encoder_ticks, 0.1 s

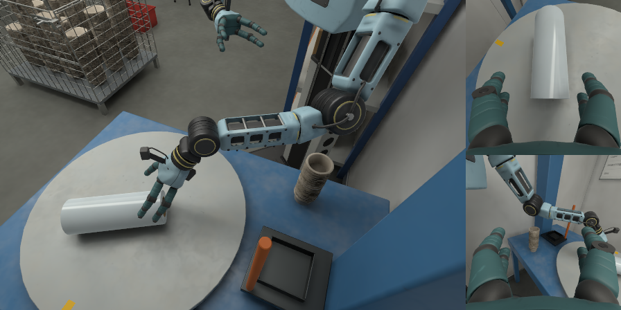R joints 45 71 -84 129 -14 33 145, 288 -22 334, -7 100 -7, 99 8 11, 112, tips 19 -66 131, 19 66 131, -19 66 131, -19 -66 131. L joints 25 22 -22 72 -160 49 -92, 652 264 132, 66 -4 -75, -24 -96 -16, 112, tips 19 66 131, 19 -66 131, -19 -66 131, -19 66 131. Torso joints 786. Camera 595 633 694, -25 -57 -78, -93 38 2
2557,2850,1088,3516,1889,2422,3702,112,19,-66,131,19,66,131,-19,66,131,-19,-66,131,2336,2293,1800,2872,229,2609,1002,112,19,66,131,19,-66,131,-19,-66,131,-19,66,131,786

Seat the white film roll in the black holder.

2557,2850,1088,3516,1889,2422,3702,112,19,-66,131,19,66,131,-19,66,131,-19,-66,131,2344,2285,1794,2850,226,2592,999,112,19,66,131,19,-66,131,-19,-66,131,-19,66,131,786
